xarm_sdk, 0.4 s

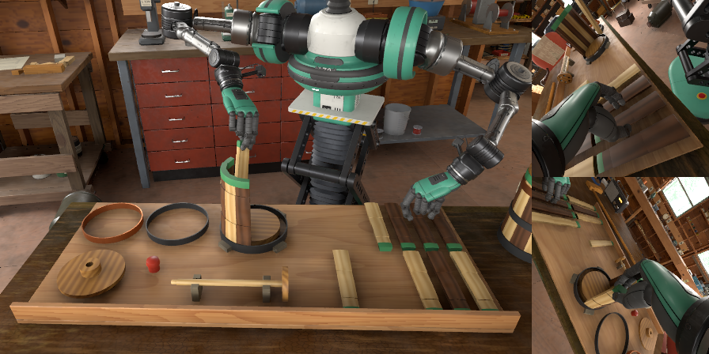R 448 -96 985, 21 2 -98, 53 84 13, 9, tips 16 38 125, 21 63 127, 3 62 128, -10 40 66, -22 39 60. L 311 349 808, 0 -1 -100, -41 91 -1, 40, tips 15 -20 124, 24 -74 125, 7 -75 126, -10 -40 66, -21 -39 60. Base. Camera 1251 368 1440, -76 -39 -52, -45 90 -1
right.set_servo_cartesian([447.6, -96.2, 985.5, 172.6, 9.6, 146.7])
right.set_gripper_position(81)
right.move_thumb(15.6, 38.3, 125.2)
right.move_index(21.0, 63.2, 127.3)
right.move_middle(2.8, 61.8, 128.4)
right.move_ring(-10.0, 40.1, 66.1)
right.move_little(-21.6, 39.1, 59.8)
left.set_servo_cartesian([310.9, 348.9, 808.2, -179.4, -0.2, -155.5])
left.set_gripper_position(354)
left.move_thumb(15.0, -19.6, 124.3)
left.move_index(24.0, -74.1, 125.3)
left.move_middle(6.7, -75.0, 125.7)
left.move_ring(-9.8, -40.3, 65.8)
left.move_little(-21.5, -38.8, 59.6)
base.move(0.0, 0.0, 0.0)

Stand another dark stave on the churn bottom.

right.set_servo_cartesian([449.7, -96.9, 981.6, 171.1, 10.9, 149.7])
right.set_gripper_position(0)
right.move_thumb(15.7, 53.3, 120.1)
right.move_index(21.5, 57.5, 125.3)
right.move_middle(3.8, 54.1, 125.7)
right.move_ring(-10.0, 40.1, 66.2)
right.move_little(-21.4, 39.1, 59.9)
left.set_servo_cartesian([311.8, 350.4, 788.4, -180.1, 0.0, -155.6])
left.set_gripper_position(355)
left.move_thumb(15.1, -19.3, 124.3)
left.move_middle(6.7, -74.3, 125.6)
left.move_ring(-9.9, -40.2, 65.1)
left.move_little(-21.1, -39.3, 59.3)
base.move(0.0, -0.1, 0.0)
